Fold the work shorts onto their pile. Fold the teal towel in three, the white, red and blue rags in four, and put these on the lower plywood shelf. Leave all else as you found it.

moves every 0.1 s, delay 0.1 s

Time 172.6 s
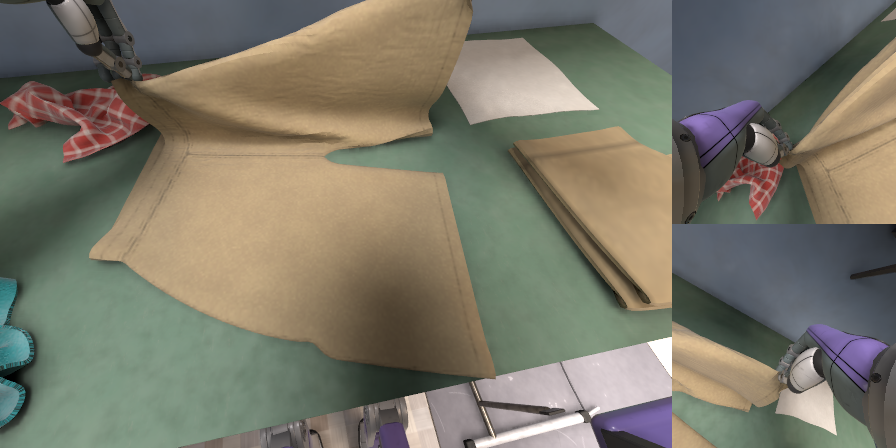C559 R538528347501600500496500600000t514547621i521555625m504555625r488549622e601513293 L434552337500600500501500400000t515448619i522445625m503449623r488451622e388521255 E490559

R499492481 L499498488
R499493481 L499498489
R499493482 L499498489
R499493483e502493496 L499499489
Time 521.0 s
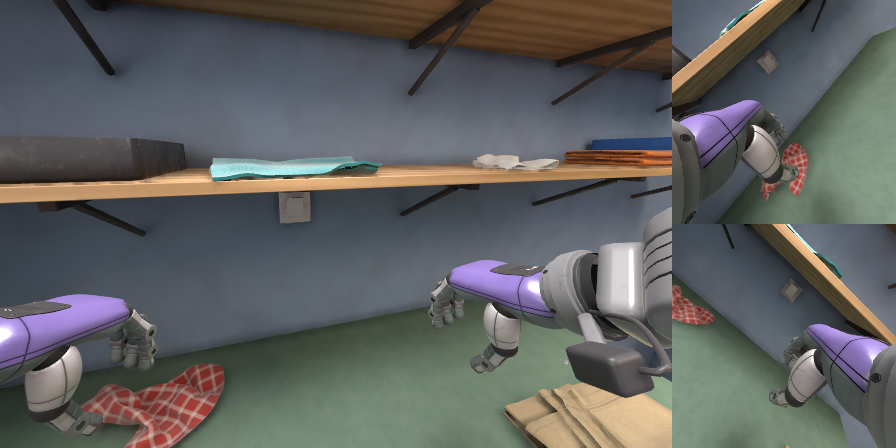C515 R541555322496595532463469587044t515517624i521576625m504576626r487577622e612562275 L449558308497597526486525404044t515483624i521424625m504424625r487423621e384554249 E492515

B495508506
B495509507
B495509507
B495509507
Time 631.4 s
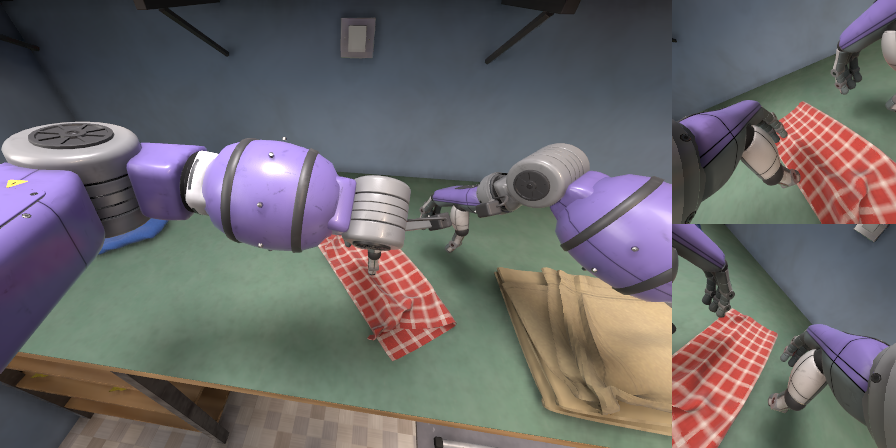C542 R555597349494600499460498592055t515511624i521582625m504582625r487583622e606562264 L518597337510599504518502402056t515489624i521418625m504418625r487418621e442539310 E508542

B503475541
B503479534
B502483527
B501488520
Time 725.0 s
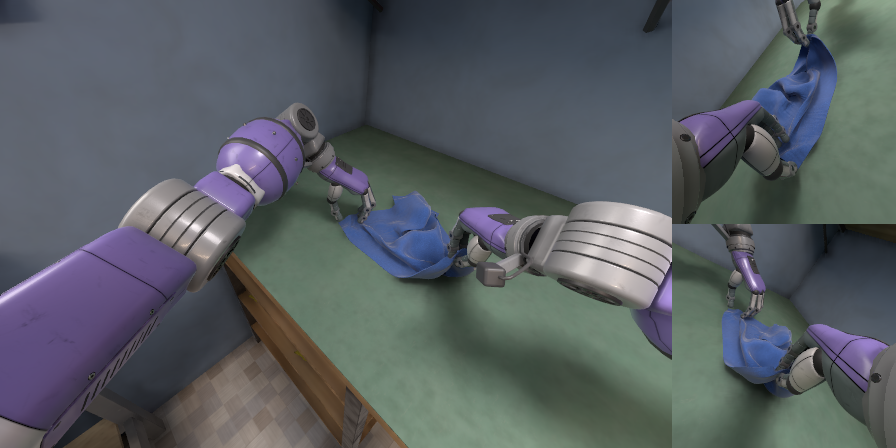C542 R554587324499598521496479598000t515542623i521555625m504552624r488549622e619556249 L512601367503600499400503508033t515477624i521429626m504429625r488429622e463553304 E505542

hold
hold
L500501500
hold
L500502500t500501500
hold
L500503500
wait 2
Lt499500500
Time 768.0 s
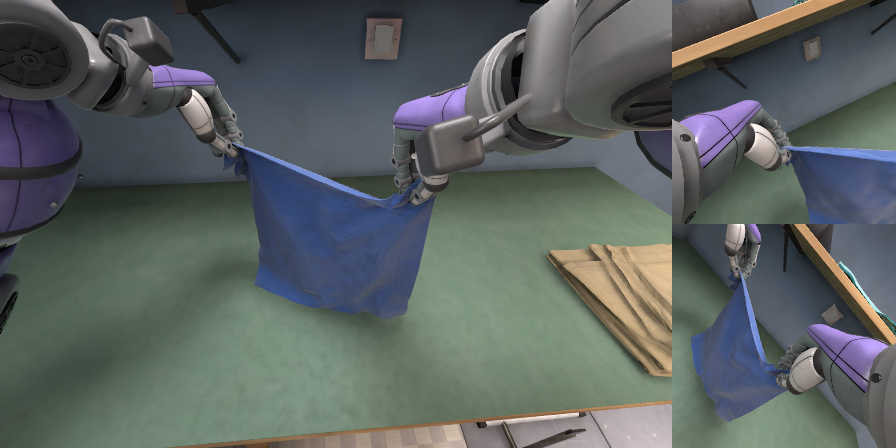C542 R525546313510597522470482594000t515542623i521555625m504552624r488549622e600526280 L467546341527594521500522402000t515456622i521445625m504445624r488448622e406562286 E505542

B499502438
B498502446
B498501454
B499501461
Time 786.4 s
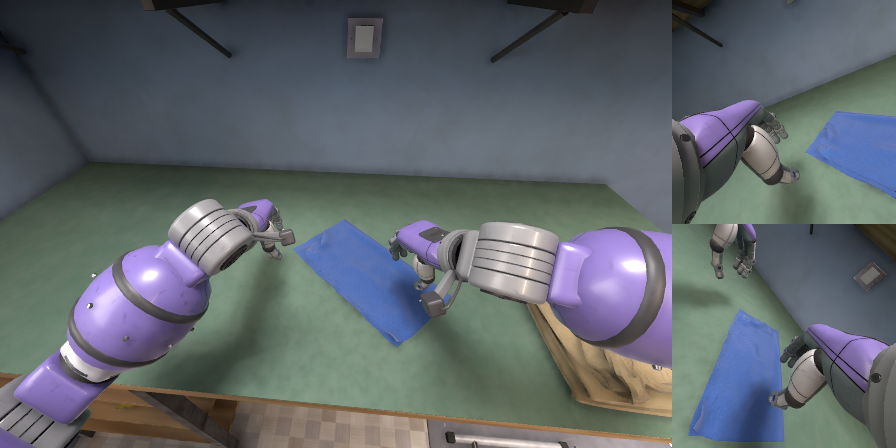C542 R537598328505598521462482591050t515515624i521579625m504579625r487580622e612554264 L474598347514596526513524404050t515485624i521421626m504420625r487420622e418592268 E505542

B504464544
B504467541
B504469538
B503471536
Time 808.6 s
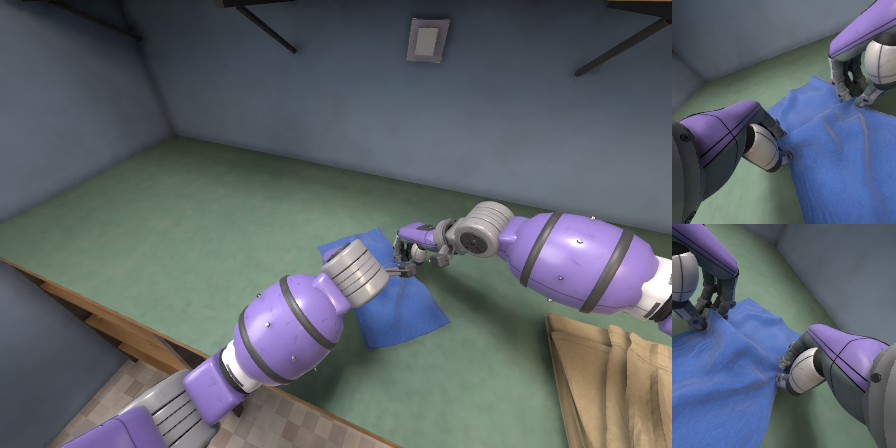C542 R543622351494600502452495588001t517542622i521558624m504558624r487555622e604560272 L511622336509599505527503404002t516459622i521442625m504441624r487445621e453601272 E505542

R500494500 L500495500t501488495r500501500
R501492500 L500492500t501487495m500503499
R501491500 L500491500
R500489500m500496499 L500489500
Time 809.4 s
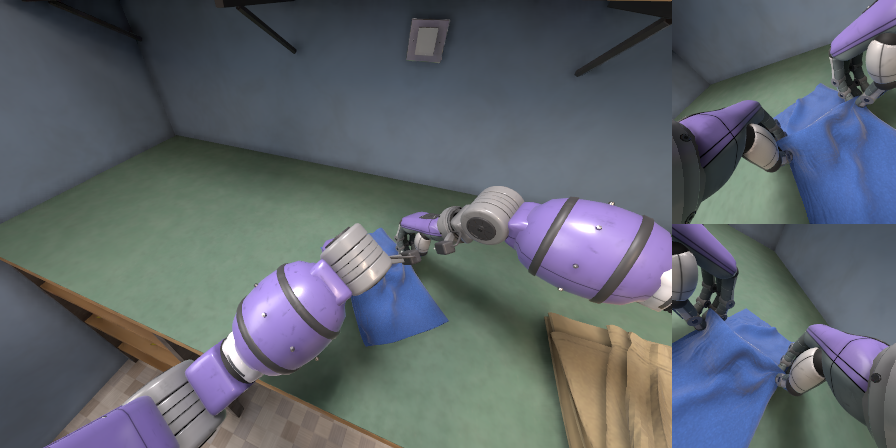C542 R544613351494600502452495588000t516542622i521557624m504557624r487554622e605556272 L511613337509599505527503404002t516459623i521443625m504442624r487446621e455599275 E505542

R499484500 L500484500
R500486500r500499500 L500486500
R500488501 L500488500
R500494500i500491497 L500493500
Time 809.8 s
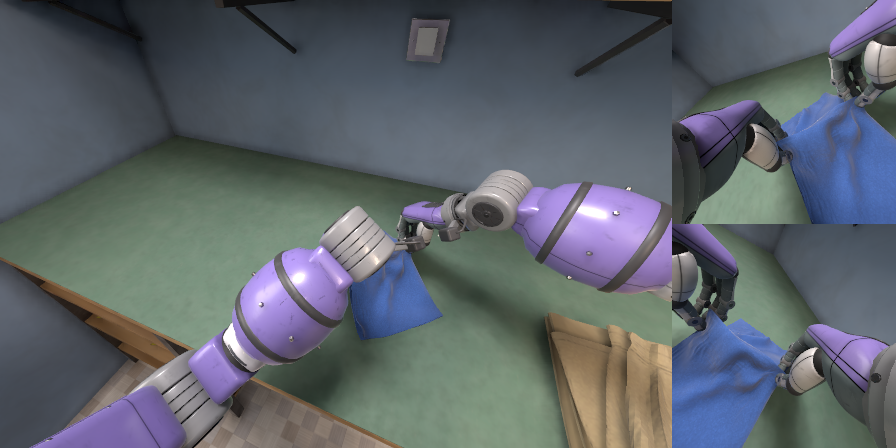C542 R543607351494600502452495588000t516542622i521557624m504557624r487554622e606554272 L511607336509599505527503404002t516459623i522443625m504442624r487446621e456597277 E505542

R500498500
Rt500512495
hold
Rm501496499
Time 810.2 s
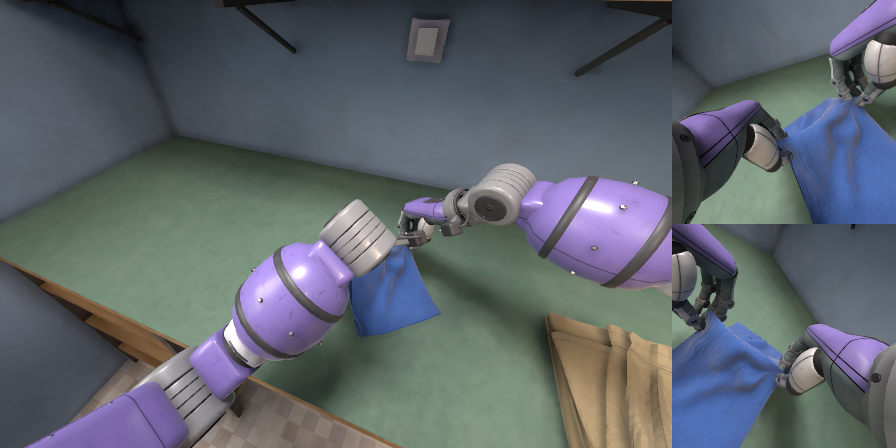C542 R544606351494600502452495588000t517542622i521557625m504557624r487553622e606553272 L511605336509599505527503404002t516459623i522443625m504442624r487446621e456597277 E505542

hold
R500495500e499499499 L500495500e503497497
R500487500t500512495e497499497 L500487501501500500500e509493492
R500479501e495495495 L501479501e512487488
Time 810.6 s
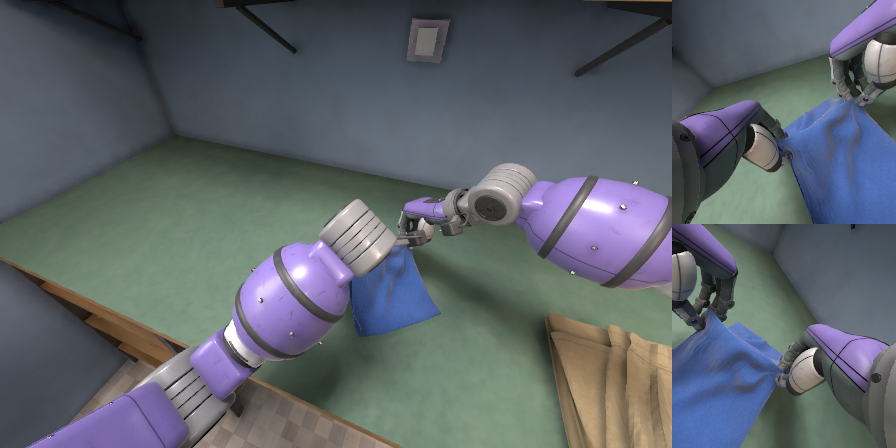C542 R544605351494600502452495588000t517542622i521557625m504557625r487553622e606554271 L511605337509599506527503404002t516459623i522443625m504442624r487446621e458596276 E505542

R500474501501500500500e494491495 L500475500501500500500e514482487
R500470501i499491497e494488495 L500471500e513479489
R500473500e493486495 L500474500e511478490
R500475500e493484495 L500476500e509477490
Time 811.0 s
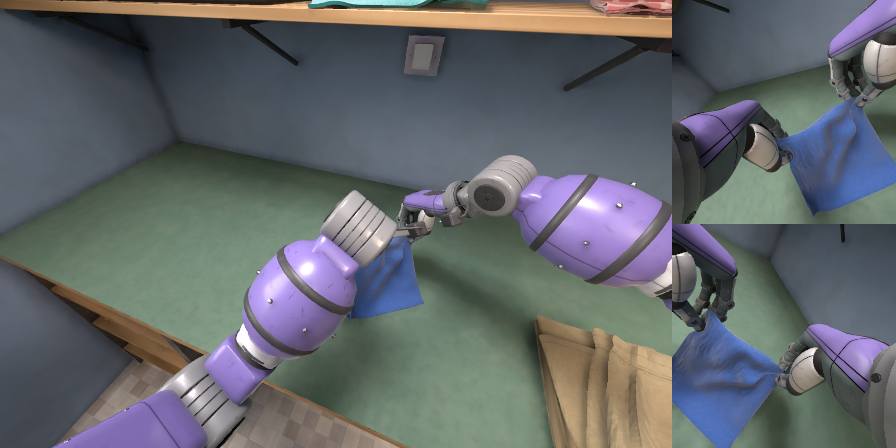C542 R544603355493600503452494588000t517542622i521557625m504557625r487553622e604559273 L511603340510599507527504404002t516459623i522443625m504442624r487446621e463598276 E505542

R500476500501500500500m500496498e493482495 L500477500501500500500e507476490
R500478500r500499500e493482495 L500478500e506476490
R500480500e491482495 L500480500e505476490
R500480500e490482495 L500479500e506475489
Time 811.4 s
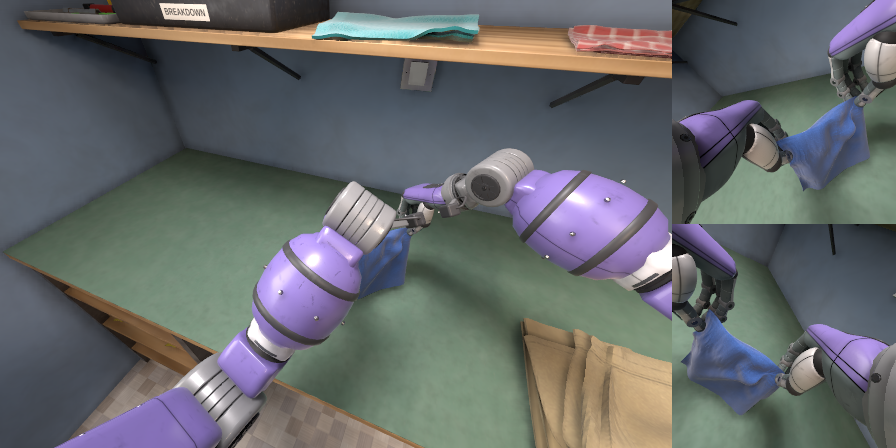C542 R544603360493600504452493588000t517542622i521557625m504557625r487553622e601561276 L512603346510599508527505404002t516459623i522443625m504442624r487446621e467597276 E505542

R500480500e489482494 L500480500e507475488
R499482500e487483493 L500481500e507475487
R500486499e485485492 L500485499e507476485
R500491499499500499500e482487491 L500490499499500500500e507476483
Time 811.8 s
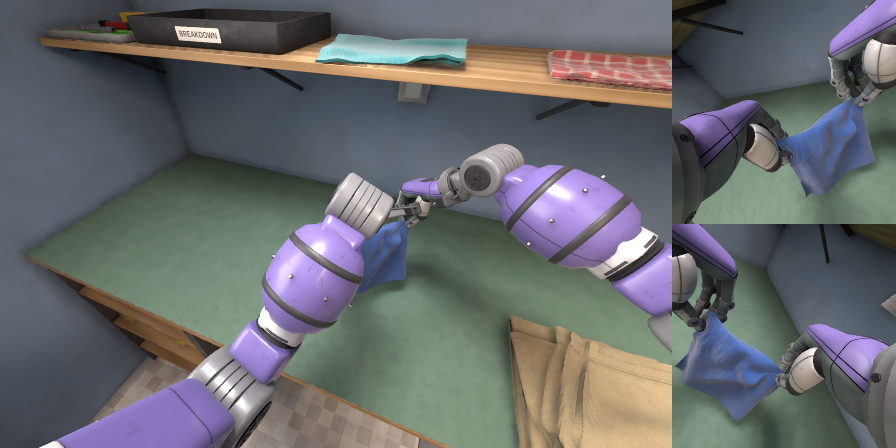C542 R545604368493600504452494588000t517542622i521557625m504557625r487553622e596564280 L513604353510599508526505404002t516459623i522443625m504442624r487446621e471596278 E505542

R500500499498500500500e482494493 L499500498498500501500e507483484
R500507499498500500500e489503496 L500506498e507495489
R500507499
L500499500500500500500
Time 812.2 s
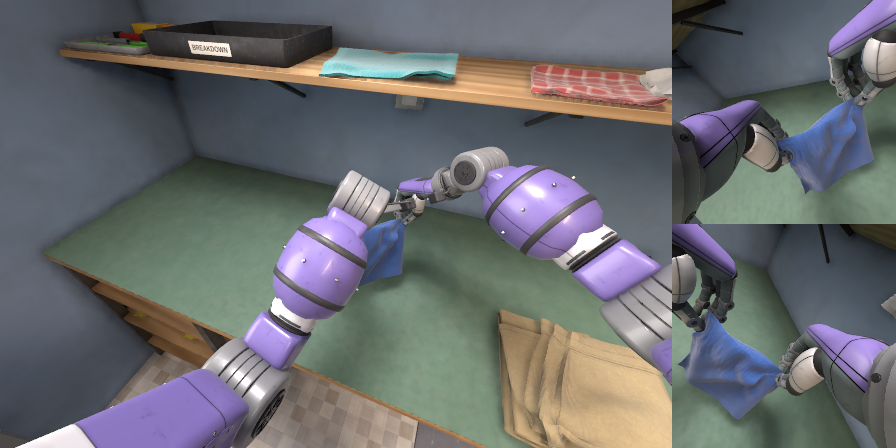C542 R546610374493600501452496588000t517542622i521557625m504557625r487553622e592568285 L513610360509599506526503404002t516459623i522443625m504442624r487446621e474597280 E505542

L500494501
hold
hold
hold
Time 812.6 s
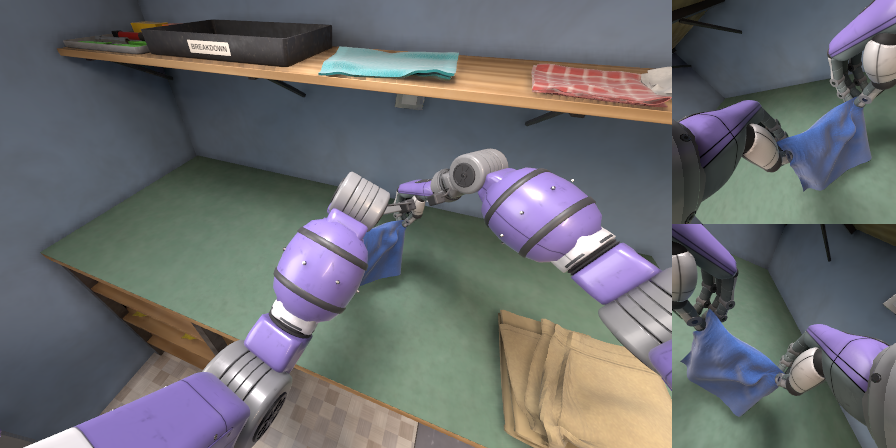C542 R546610373494600501452496588000t517542622i521557625m504557625r487553622e592568285 L513609359509599505526503404002t516459623i522443625m504442624r487446621e474598280 E505542

hold
hold
hold
hold
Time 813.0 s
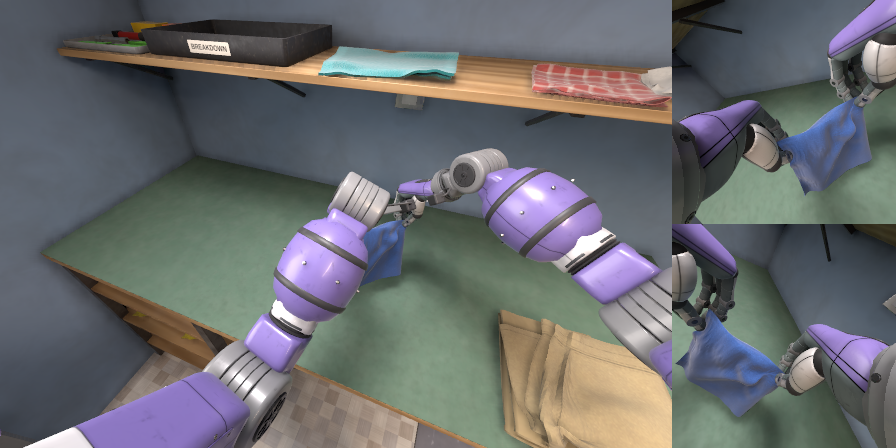C542 R546609373494600501452496588000t517542622i521557625m504557625r487553622e592568285 L513609359509599506526503404002t516459623i522443625m504442624r487446621e474598280 E505542

hold
hold
hold
hold
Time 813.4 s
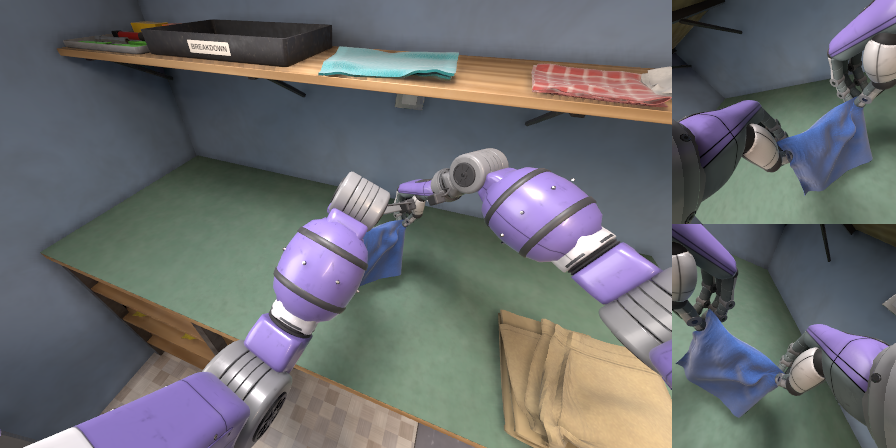C542 R546609373494600501452496588000t517542622i521557625m504557625r487553622e592568285 L513609359509599506526503404002t516459623i522443625m504442624r487446621e474597280 E505542

hold
hold
hold
hold
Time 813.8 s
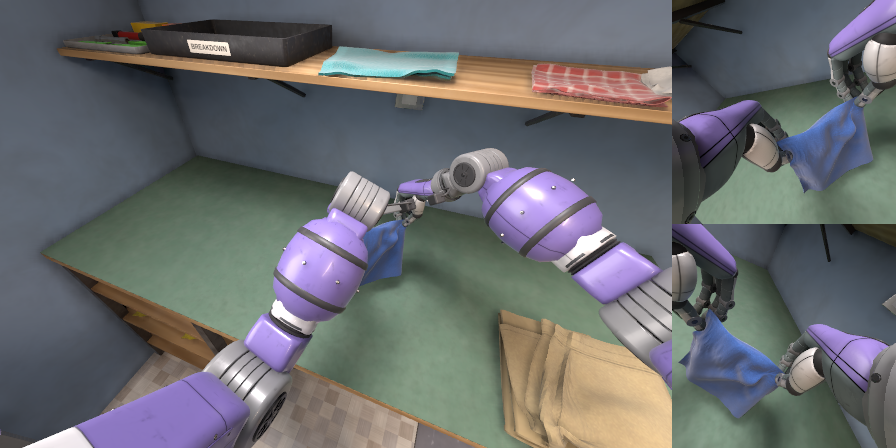C542 R546609373494600501452496588000t517542622i521557625m504557625r487553622e592568285 L513609359509599506526503404002t516459623i522443625m504442624r487446621e474597280 E505542

hold
hold
hold
hold
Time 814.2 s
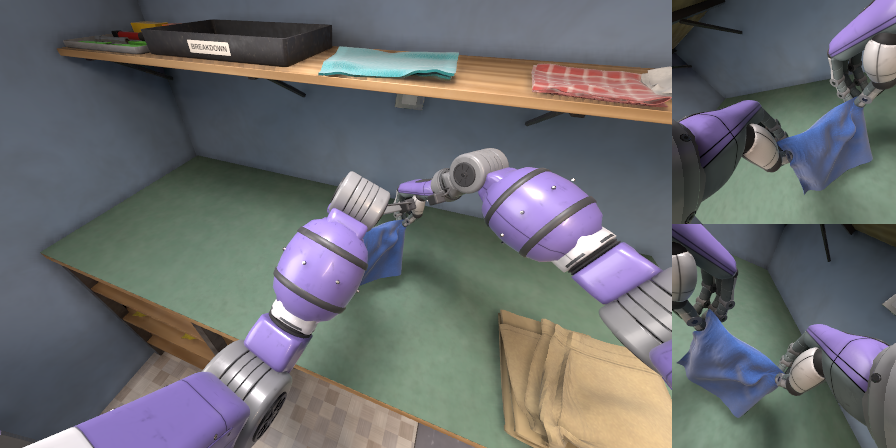C542 R546609373494600501452496588000t517542622i521557625m504557625r487553622e592568285 L513609359509599506526503404002t516459623i522443625m504442624r487446621e474597280 E505542

hold
hold
hold
R499490497502501501500 L497491498502501501500e492499504
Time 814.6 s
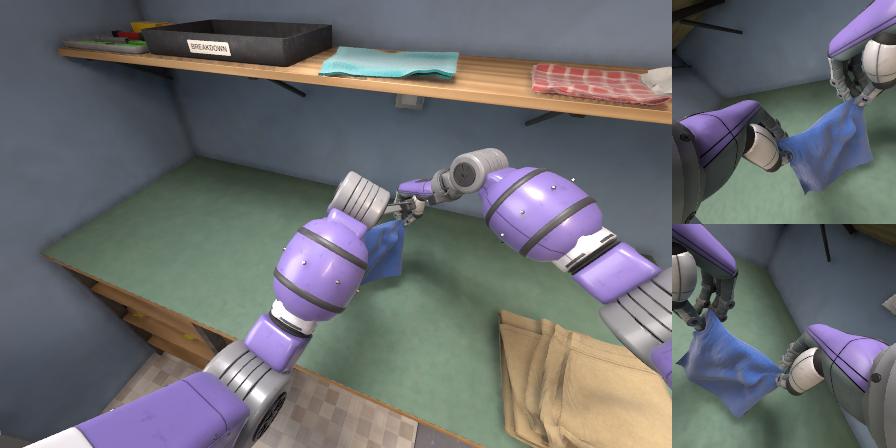C542 R546609373494600501452496588000t517542622i521557625m504557625r487553622e592568285 L513609359509599506526503404002t516459623i522443625m504442624r487446621e474597280 E505542

R497481494504503501500 L495481497504503501500e484498509
R496476493505503502500 L493476497505503502500e480496512
R496477493504503502500 L493477496505503502500e481495513
R497475493505503502500 L493476496505504502500e485495510
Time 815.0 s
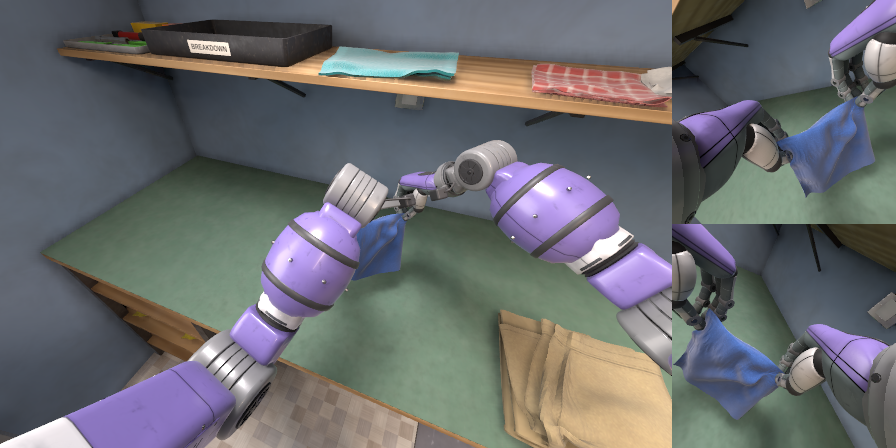C542 R544600371491599508456489589000t517542622i521557625m504557625r487553622e596567282 L510600358507599512522510403002t516459623i522443625m504442624r487446621e467596284 E505542

R497474493505503502500 L493474497505504502500
R496472492506504502500 L493472497506504503500
R496471492506504502500 L493472497506504503500
R496469491506504502500 L493469497507504502500
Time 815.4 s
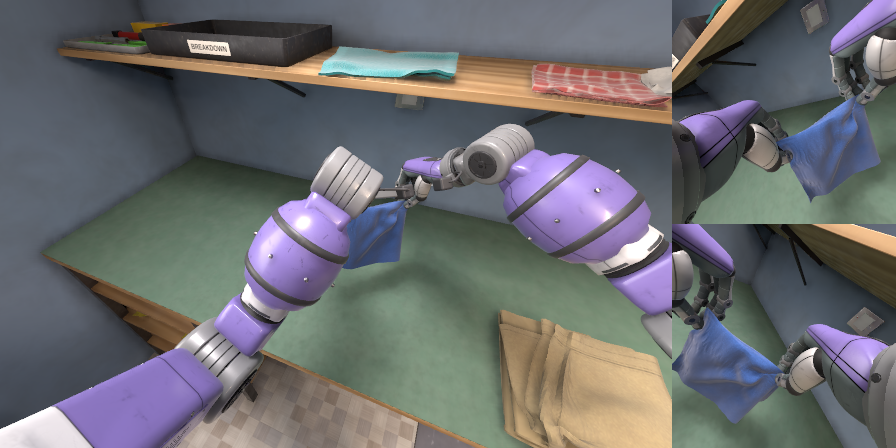C542 R543590368490598516461481590000t517542622i521557625m504557625r487553622e599566280 L508590357504598519517518403002t516459623i522443625m504442624r487446621e464595286 E505542

R495467491507505502500 L493467498507505502500
R495466491508506501500 L492465498508506502500
R495464490509506502500 L492464498508506502500m500503499
R494463490509506502500 L492464497509506502500e487487514
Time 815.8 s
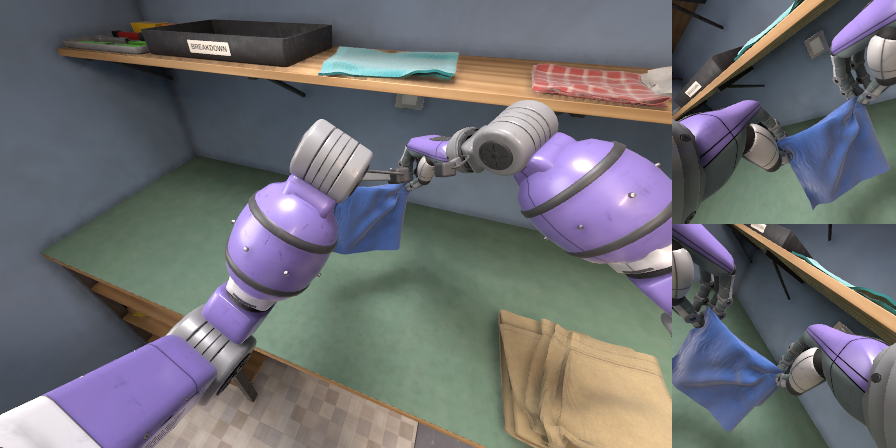C542 R540574364489595529470469590000t517542622i521557625m504557625r487553622e602564278 L504574356504595531507531405002t516459623i522443625m504442624r487446621e461591291 E505542

R495462490509506502500 L492462498509506502500e478481519
R495462491508506502500 L492462498509506502500e473476521
R495462491509506502500 L493461499509506501500e472472521
R495463492509506501500 L494463499508506501500e476473518
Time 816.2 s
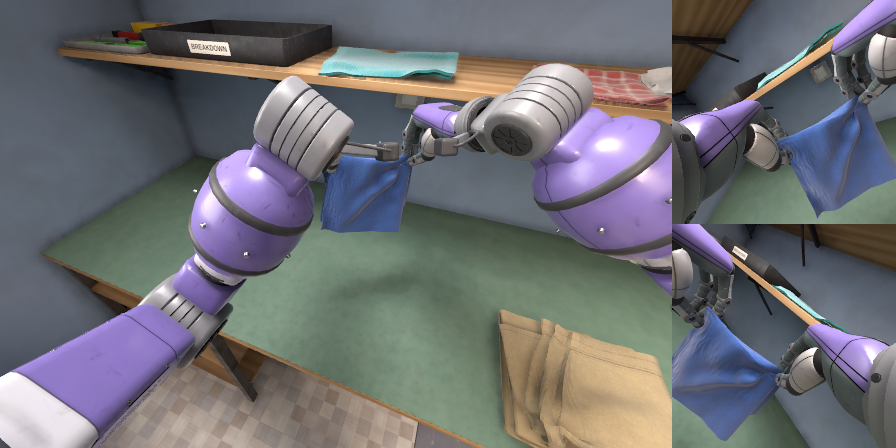C542 R538557361489590543479456587000t517542622i521557625m504557625r487553622e602561280 L501557356505590544498544410001t516458622i522442625m504442624r487446621e450581300 E505542

R496463492508505501500 L494462500508506501500e485477514
R496463493508505501500 L495463500508505501500e493481511
R496464493507504500500 L496464500507504501500
R497465494507504500500 L496465500507504500500
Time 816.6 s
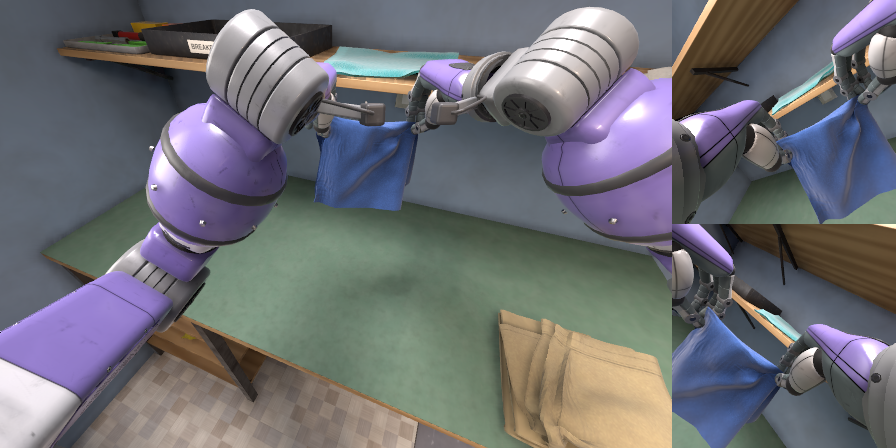C542 R536543358492584553485446583000t517542622i521557625m504557625r487553622e601558283 L499543356507585553492553416001t516458622i522442625m504442624r487446621e446574304 E505542

R497466495507504500500 L496466500507504500500
R497468495506504500500 L496468501506504500500
R497470495505503500500 L497469501506504500500
R498471496505503500500e495483507 L498471500506503500500
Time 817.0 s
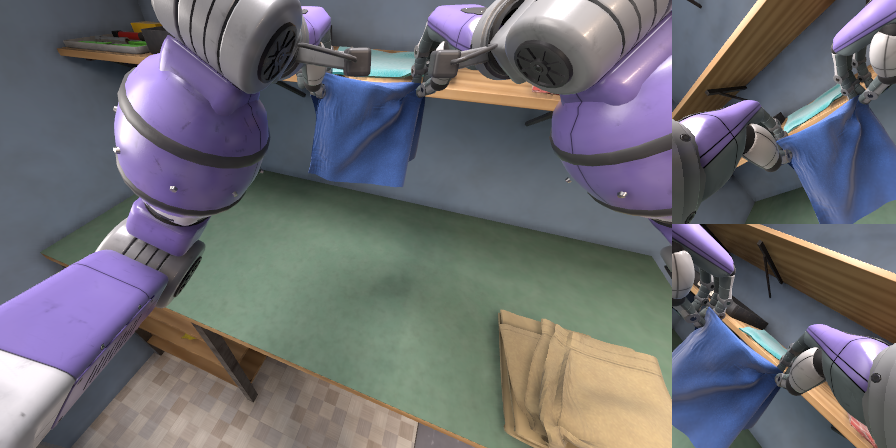C542 R535527356495579562490438578000t517542622i521557625m504557625r487553622e597550288 L498527357510579561486561422001t516458622i522442625m504442624r487446621e446565308 E505542

R498472496506503500500e495483507 L498473500505503500500
R498474496505503500500 L498474500505503500500
R498477497504503500500 L498476500505503500500
R499475498505503500500 L498475500505503500500
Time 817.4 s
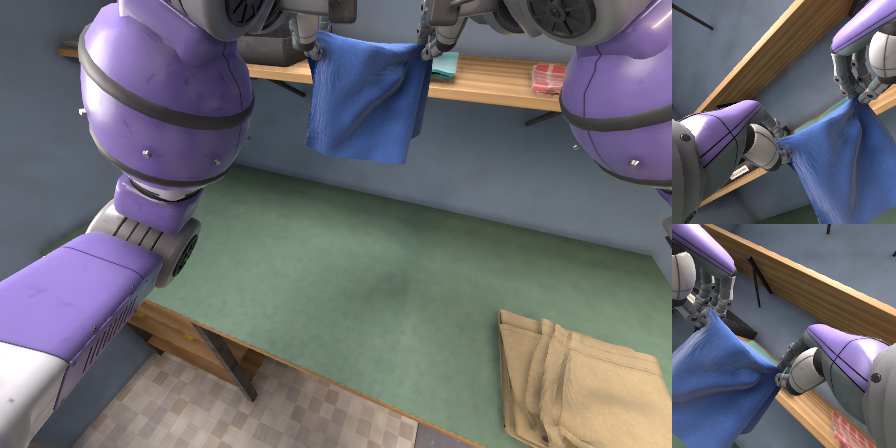C542 R534515355498574567494433574000t517542622i521557625m504557625r487553622e594544291 L497515357513574566483567428001t516458622i522442625m504442624r487446621e446559311 E505542

R499479498505503500500 L498479500504502500500
R500487499 L499486500503501500500
hold
R500500500
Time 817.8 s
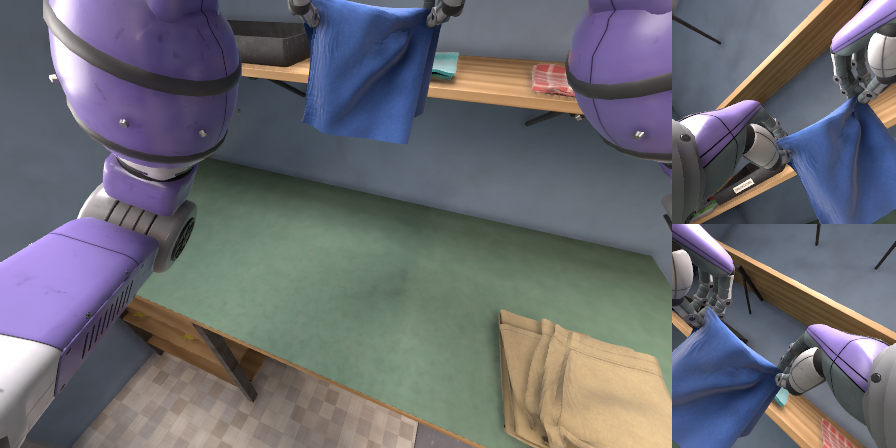C542 R534509354500571571496430571000t517542622i521557625m504557625r487553622e593541293 L497509357514571569481570431000t516458622i522442625m504443624r487446621e446556312 E505542

hold
hold
hold
hold
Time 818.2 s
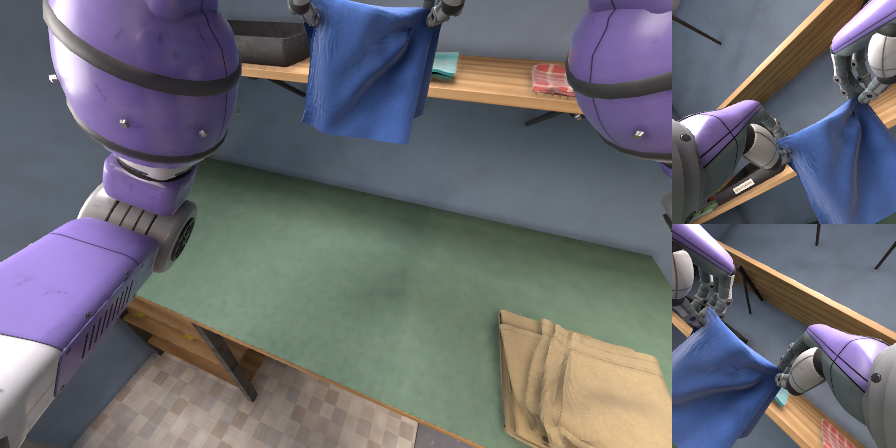C542 R534509354500571571496429571000t517542622i521557625m504557625r487553622e593541293 L497509357514571569481570431000t516458622i522442625m504443624r487446621e446556312 E505542

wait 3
E499498
E496481
E491452
E485423
E483409
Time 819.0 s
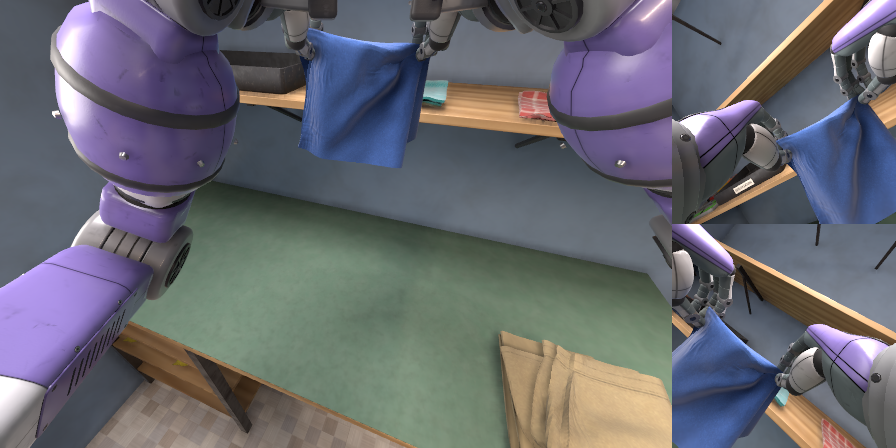C536 R531511354498571571494429571000t517542622i521557625m504557625r487553622e591543294 L494512356513571569483570431000t516458622i522442625m504443624r487446621e445558310 E504536

E484417
E490445
hold
hold
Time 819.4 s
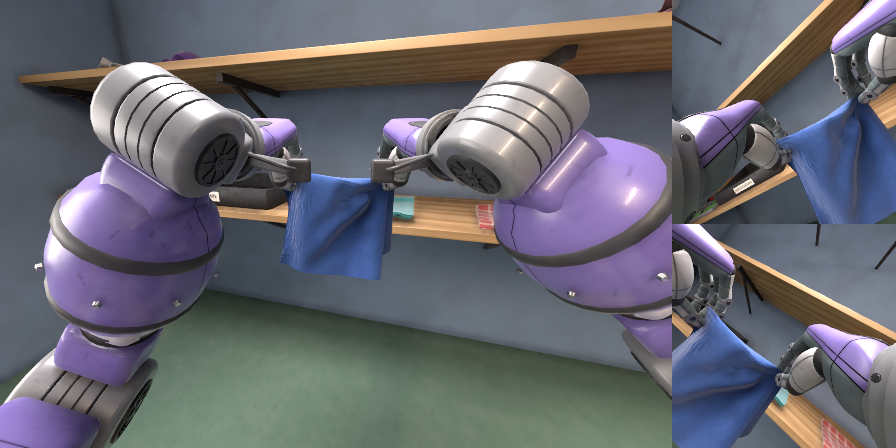C517 R524518355494571570490429570000t517542622i521557625m504557625r487553622e587549298 L487518355509571570487570430000t516458622i522442625m504443624r487446621e440564305 E500517

hold
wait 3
B500500499
B503500491
B509499477
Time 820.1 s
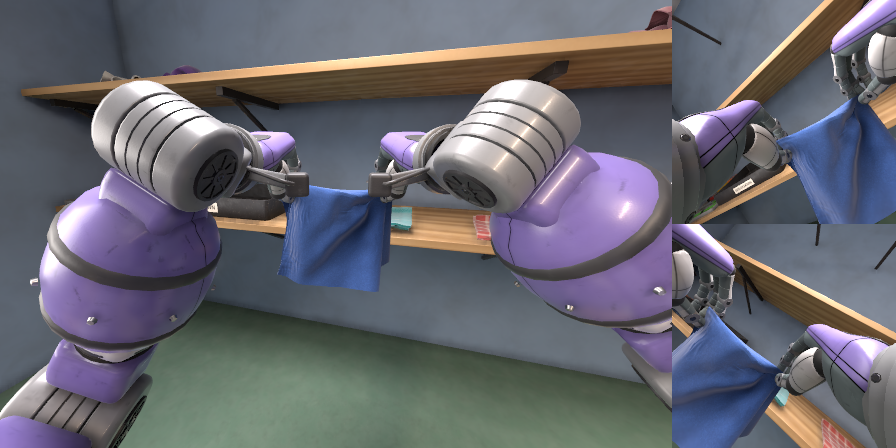C516 R524518355494571570490429570000t517542622i521557625m504557625r487553622e588549298 L486518355508571570487570430000t516458622i522442625m504443624r487446621e440565306 E500516

B516498461
B522497447
B527497436
B528497430
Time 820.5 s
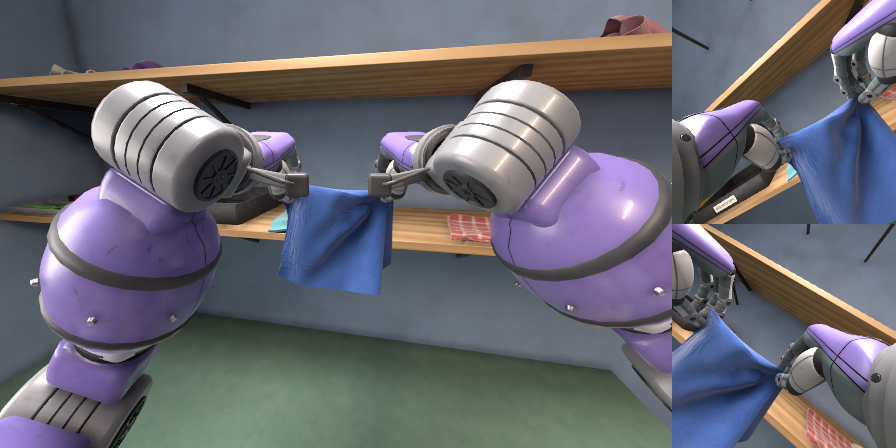C516 R524518355494571570490429570000t517542622i521557625m504557625r487553622e589549298 L487518355509571570487570430000t516458622i522442625m504443624r487446621e442565309 E500516

L500500500 B527497431
B526496434
B523497444
B518498456
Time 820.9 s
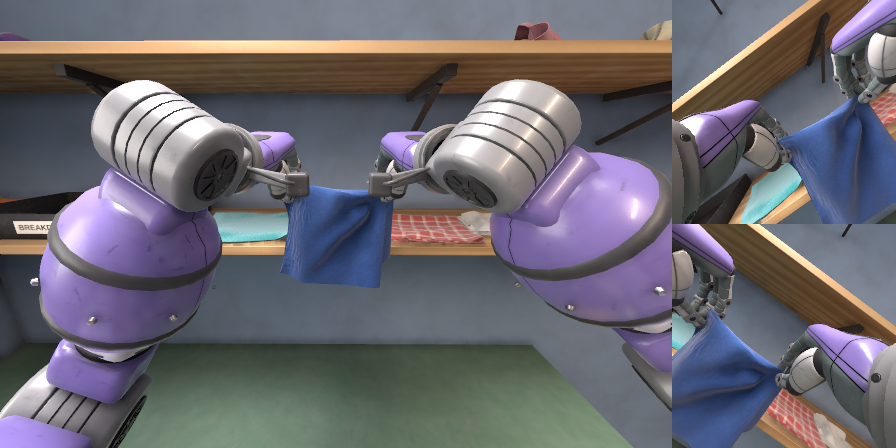C516 R524518355494571570490429570000t517542622i521557625m504557625r487553622e587549298 L487518354508571570487570430000t516458622i522442625m504443624r487446621e440565305 E500516

R500500500 B511499472
hold
hold
hold
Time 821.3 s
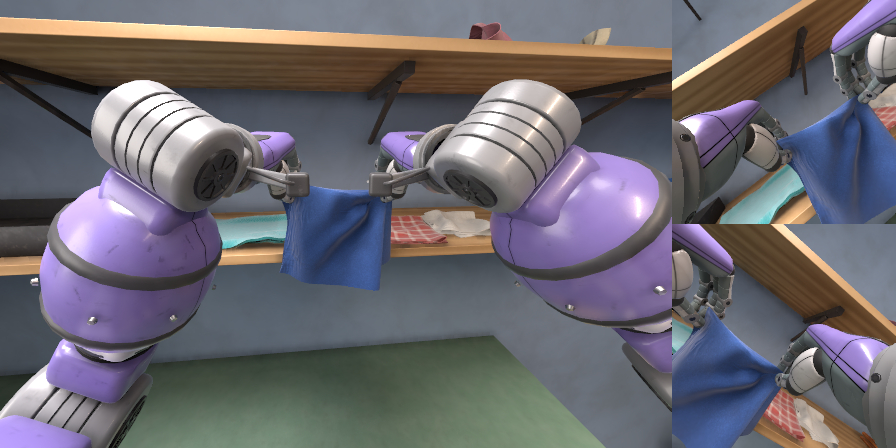C516 R524518355494571570490430570000t517542622i521557625m504557625r487553622e587549298 L487518354508571569487570430000t516458622i522442625m504443624r487446621e440565305 E500516

hold
hold
hold
hold
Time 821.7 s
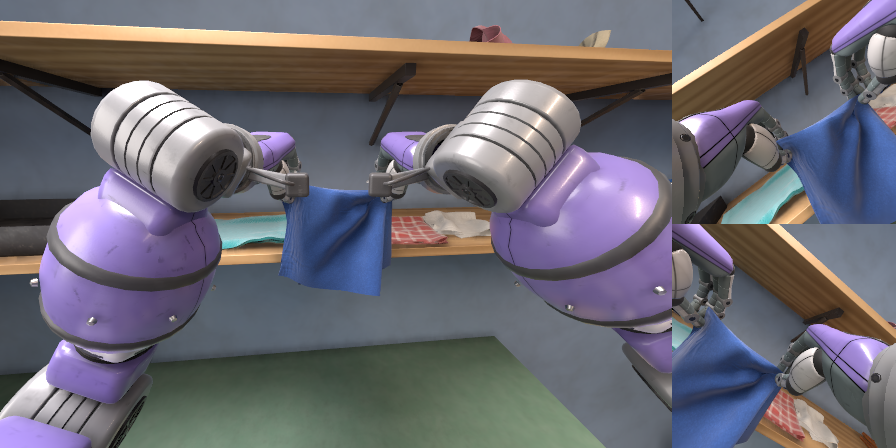C516 R524518355494571570490430570000t517542622i521557625m504557625r487553622e587549298 L487518354508571570487570430000t516458622i522442625m504443624r487446621e440565305 E500516

hold
hold
hold
hold
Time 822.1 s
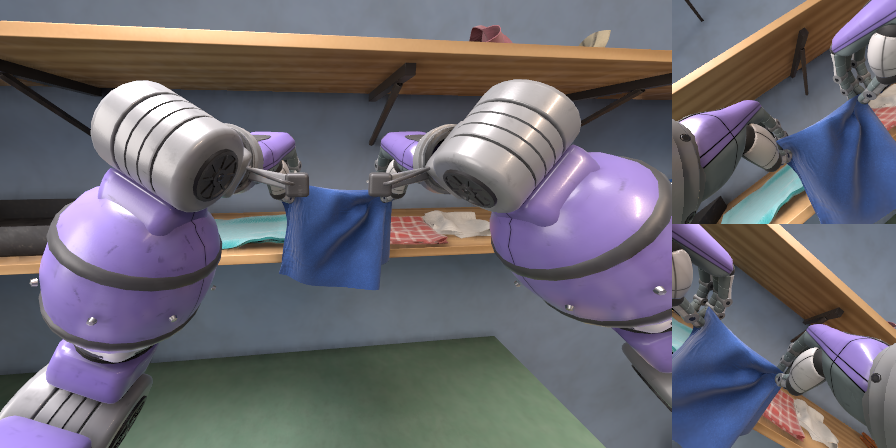C516 R524518355494571570490429570000t517542622i521557625m504557625r487553622e587549298 L487518354508571570487570430000t516458622i522442625m504443624r487446621e440565305 E500516

L500500500
hold
hold
hold
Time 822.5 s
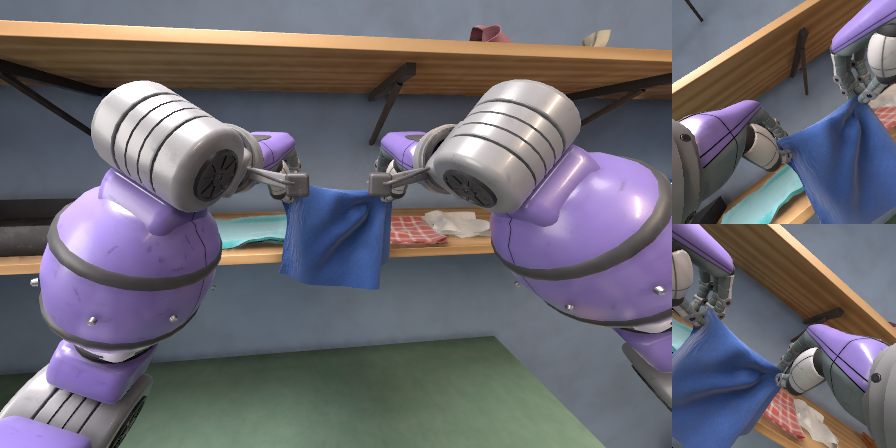C516 R524518355494571570490429570000t517542622i521557625m504557625r487553622e587549298 L487518354508571570487570430000t516458622i522442625m504443624r487446621e440565305 E500516

hold
hold
hold
hold
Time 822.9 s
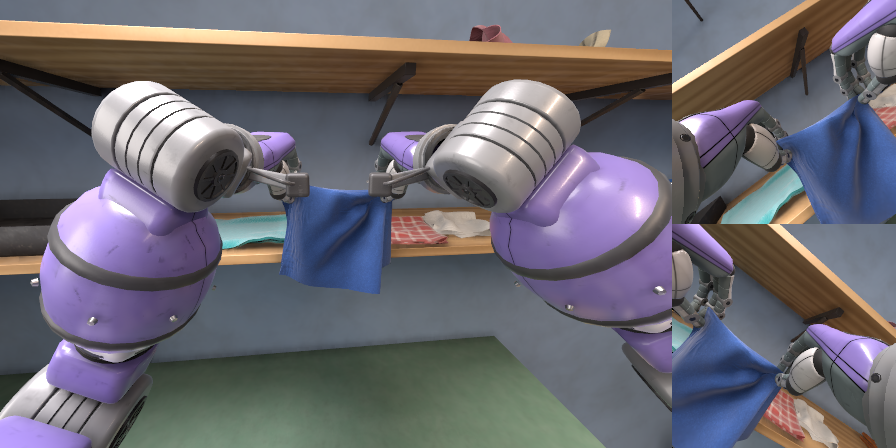C516 R524518355494571570490429570000t517542622i521557625m504557625r487553622e587549298 L487518354508571570487570430000t516458622i522442625m504443624r487446621e440565305 E500516

hold
hold
hold
hold
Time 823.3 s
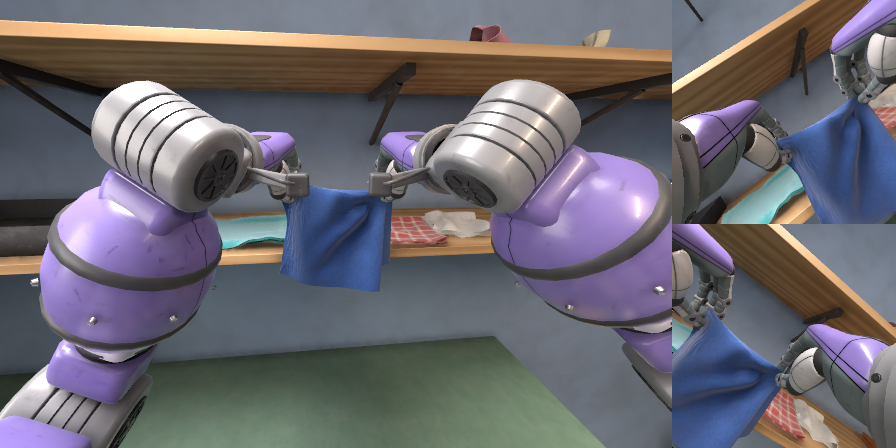C516 R524518355494571570490429570000t517542622i521557625m504557625r487553622e587549298 L487518354508571570487570430000t516458622i522442625m504443624r487446621e440565305 E500516

hold
hold
hold
hold
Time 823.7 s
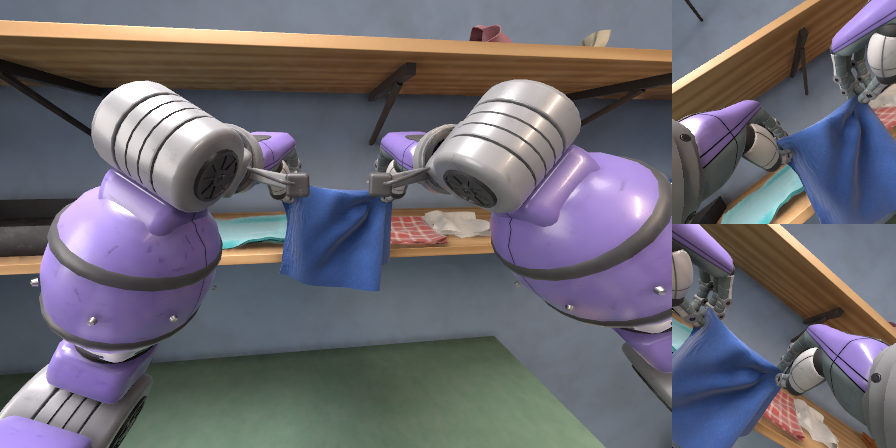C516 R524518355494571570490429570000t517542622i521557625m504557625r487553622e587549298 L487518354508571570487570430000t516458622i522442625m504443624r487446621e440565305 E500516

hold
hold
hold
hold
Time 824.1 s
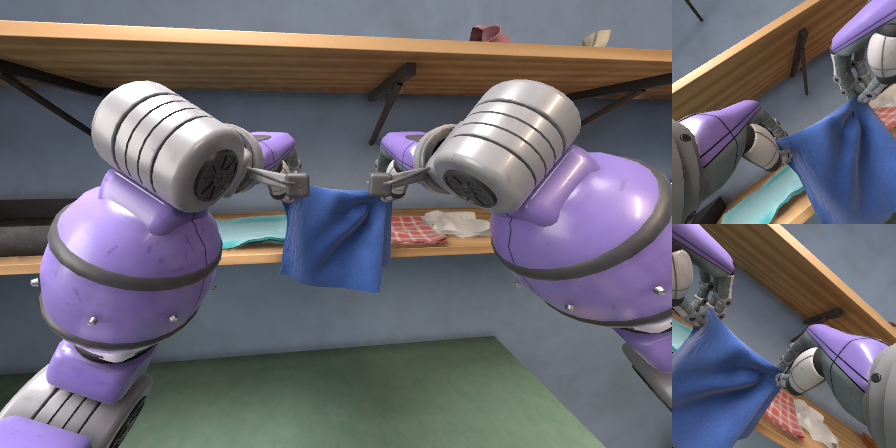C516 R524518355494571570490429570000t517542622i521557625m504557625r487553622e587549298 L487518354508571570487570430000t516458622i522442625m504443624r487446621e440565305 E500516

hold
hold
hold
hold
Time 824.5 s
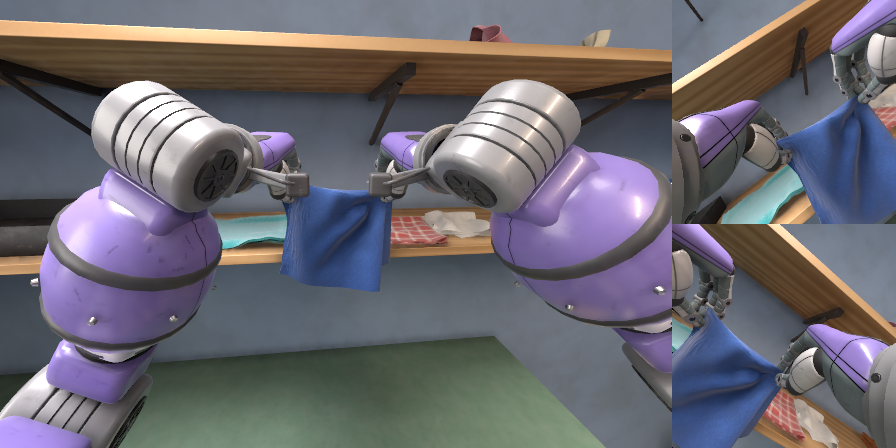C516 R524518355494571570490429570000t517542622i521557625m504557625r487553622e587549298 L487518354508571570487570430000t516458622i522442625m504443624r487446621e440565305 E500516

hold
R502505502499499500500 L503505501499499500500
R504510505498497500500 L505510501498497500500
R505512507497496500500 L507512502497497500500
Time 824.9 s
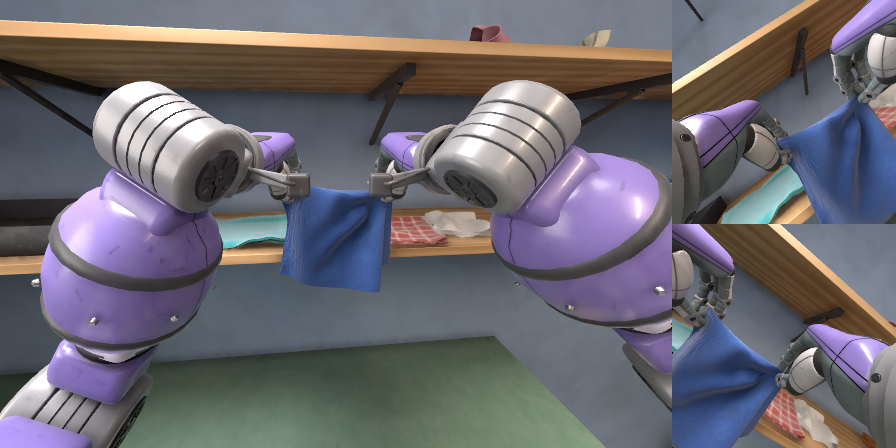C516 R524520356493571570489430571000t517542622i521557625m504557625r487553622e589551298 L487520355508572569488569429000t516458622i522442625m504443624r487446621e441566305 E500516

R504511507497497500500 L506510503497497500500
R502509508497497500500 L504509504497497500500
R500507510497498500500 L501508505497498500500
R499506513497499499500 L500506509497499500500
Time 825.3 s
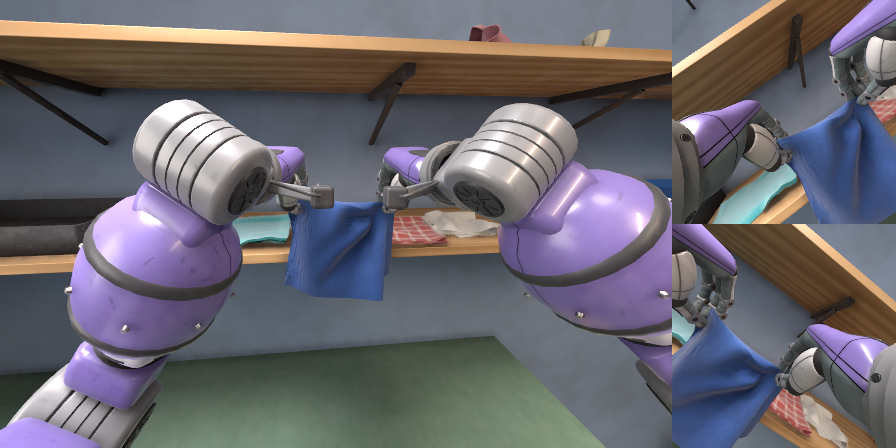C516 R525524359490575566486433573000t517542622i521557625m504557625r487553622e590553296 L489524356505575566491566426000t515458622i522442625m504443624r487446621e443566305 E500516

R498506515497499499500 L499505513497500499500
R498504517497500500500 L498504517497500499500
R498504518497500500500 L498504520497500500500e494494501
R498504519497500500500 L498504521496500500500e489489501
